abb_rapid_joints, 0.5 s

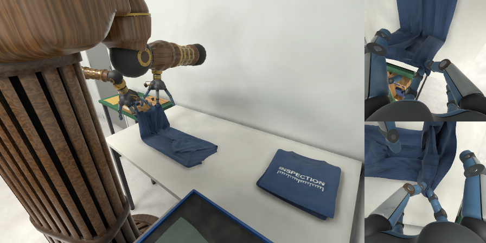R joints 17 83 -99 78 97 -85 35, 680 14 202, -23 2 -97, 88 44 -20, 0, tips 0 -8 180, 116 0 177, 0 11 180, -116 0 177. L joints 47 79 -110 136 49 -80 121, 522 96 202, 32 -9 -94, -86 -44 -24, 0, tips 0 11 178, 116 0 177, 0 -9 180, -115 0 177. Torso joints 446. Base. Camera -422 -579 694, 83 31 -47, 31 -95 -8
T_ROB_R: MoveAbsJ [17.1,82.7,-99.4,78.3,96.9,-84.8,35.0], vmax, fine, tool0;
T_ROB_R: g_MoveTo 0.0;
T_ROB_R: Set_thumb [0.0,-7.8,180.1];
T_ROB_R: Set_index [115.6,0.0,177.1];
T_ROB_R: Set_middle [0.3,11.1,180.5];
T_ROB_R: Set_ring [-115.7,0.0,177.3];
T_ROB_L: MoveAbsJ [46.7,79.4,-110.2,136.5,48.8,-80.1,120.9], vmax, fine, tool0;
T_ROB_L: g_MoveTo 0.1;
T_ROB_L: Set_thumb [0.0,10.6,178.3];
T_ROB_L: Set_index [115.7,0.0,177.2];
T_ROB_L: Set_middle [-0.5,-9.1,180.3];
T_ROB_L: Set_ring [-115.2,0.0,177.1];
Set_torso [446.0];
Set_base [0.0,0.0,0.0];

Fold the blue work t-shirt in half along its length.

T_ROB_R: MoveAbsJ [18.0,83.1,-99.2,79.6,97.1,-85.2,35.3], vmax, fine, tool0;
T_ROB_R: Set_thumb [0.0,19.2,161.6];
T_ROB_R: Set_index [115.8,0.0,177.0];
T_ROB_R: Set_middle [0.1,-26.2,152.4];
T_ROB_R: Set_ring [-115.6,0.0,177.4];
T_ROB_L: MoveAbsJ [45.9,79.4,-109.3,137.0,49.4,-81.1,121.6], vmax, fine, tool0;
T_ROB_L: g_MoveTo 0.0;
T_ROB_L: Set_thumb [0.0,-12.0,163.1];
T_ROB_L: Set_index [115.5,0.0,177.3];
T_ROB_L: Set_middle [-0.2,26.4,152.8];
T_ROB_L: Set_ring [-115.5,0.0,177.3];
